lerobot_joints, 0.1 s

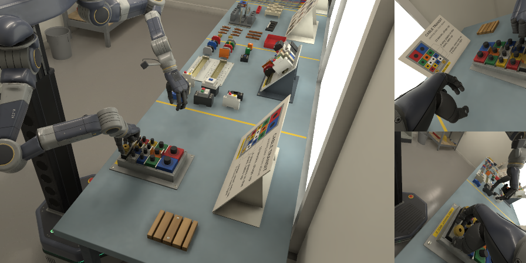R joints 65 50 -95 106 81 -75 -57, 352 -114 85, 0 0 -100, -8 100 0, 30, tips 14 24 124, 24 69 125, 5 68 125, -9 40 64, -22 39 57. L joints 61 80 -107 114 53 -46 36, 447 152 131, 0 -1 -100, -86 50 0, 36, tips 14 -22 124, 24 -72 126, 6 -72 126, -10 -40 66, -21 -39 59. Torso joints 638. Base. Camera 877 -953 960, -22 74 -63, 95 32 5
{"right_j1.pos": 65.0, "right_j2.pos": 50.5, "right_j3.pos": -95.3, "right_j4.pos": 105.9, "right_j5.pos": 80.8, "right_j6.pos": -74.8, "right_j7.pos": -56.6, "right_grip.pos": 31, "right_thumb_x.pos": 14.1, "right_thumb_y.pos": 23.8, "right_thumb_z.pos": 123.8, "right_index_x.pos": 23.9, "right_index_y.pos": 69.3, "right_index_z.pos": 125.0, "right_middle_x.pos": 4.6, "right_middle_y.pos": 68.4, "right_middle_z.pos": 125.0, "right_ring_x.pos": -9.5, "right_ring_y.pos": 39.9, "right_ring_z.pos": 64.1, "right_little_x.pos": -21.9, "right_little_y.pos": 39.3, "right_little_z.pos": 56.9, "left_j1.pos": 61.4, "left_j2.pos": 79.9, "left_j3.pos": -107.2, "left_j4.pos": 114.1, "left_j5.pos": 52.7, "left_j6.pos": -46.1, "left_j7.pos": 35.9, "left_grip.pos": 37, "left_thumb_x.pos": 14.5, "left_thumb_y.pos": -21.6, "left_thumb_z.pos": 124.2, "left_index_x.pos": 24.0, "left_index_y.pos": -72.2, "left_index_z.pos": 125.5, "left_middle_x.pos": 6.3, "left_middle_y.pos": -72.3, "left_middle_z.pos": 125.6, "left_ring_x.pos": -9.9, "left_ring_y.pos": -40.2, "left_ring_z.pos": 65.8, "left_little_x.pos": -21.1, "left_little_y.pos": -39.3, "left_little_z.pos": 59.2, "t1.pos": 637.5, "forward.pos": 0.0, "left.pos": 0.0, "turn_left.pos": 0.0}

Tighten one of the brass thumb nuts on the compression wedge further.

{"right_j1.pos": 53.8, "right_j2.pos": 54.7, "right_j3.pos": -91.2, "right_j4.pos": 97.2, "right_j5.pos": 90.5, "right_j6.pos": -83.9, "right_j7.pos": -76.5, "right_grip.pos": 32, "right_thumb_x.pos": 14.2, "right_thumb_y.pos": 23.1, "right_thumb_z.pos": 123.8, "right_index_x.pos": 23.9, "right_index_y.pos": 69.4, "right_index_z.pos": 125.0, "right_middle_x.pos": 6.7, "right_middle_y.pos": 70.2, "right_middle_z.pos": 125.3, "right_ring_x.pos": -9.5, "right_ring_y.pos": 40.0, "right_ring_z.pos": 65.9, "right_little_x.pos": -20.9, "right_little_y.pos": 39.3, "right_little_z.pos": 58.9, "left_j1.pos": 61.4, "left_j2.pos": 79.9, "left_j3.pos": -107.2, "left_j4.pos": 114.2, "left_j5.pos": 52.7, "left_j6.pos": -46.1, "left_j7.pos": 35.9, "left_grip.pos": 37, "left_thumb_x.pos": 14.6, "left_thumb_y.pos": -21.6, "left_thumb_z.pos": 124.2, "left_index_x.pos": 24.0, "left_index_y.pos": -72.2, "left_index_z.pos": 125.5, "left_middle_x.pos": 6.3, "left_middle_y.pos": -72.4, "left_middle_z.pos": 125.6, "left_ring_x.pos": -9.9, "left_ring_y.pos": -40.2, "left_ring_z.pos": 65.9, "left_little_x.pos": -20.8, "left_little_y.pos": -39.3, "left_little_z.pos": 59.2, "t1.pos": 637.5, "forward.pos": -0.1, "left.pos": -0.1, "turn_left.pos": 0.0}
